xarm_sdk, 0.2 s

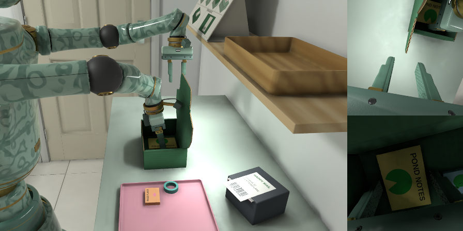R 570 34 821, 21 0 -98, -1 -100 0, 81. L 639 173 1006, 0 -20 -98, -100 0 0, 36. Base. Camera 467 -878 1366, 14 89 -43, 99 -14 3
right.set_servo_cartesian([570.2, 33.8, 821.4, 179.8, -12.2, -0.3])
right.set_gripper_position(623)
left.set_servo_cartesian([638.9, 173.1, 1005.5, 180.0, -11.3, -90.1])
left.set_gripper_position(278)
base.move(0.0, 0.0, 0.0)

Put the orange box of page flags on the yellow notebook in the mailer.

right.set_servo_cartesian([570.8, 33.9, 855.7, 179.8, -12.2, -0.3])
left.set_servo_cartesian([638.7, 172.8, 1005.6, 180.0, -11.3, -90.1])
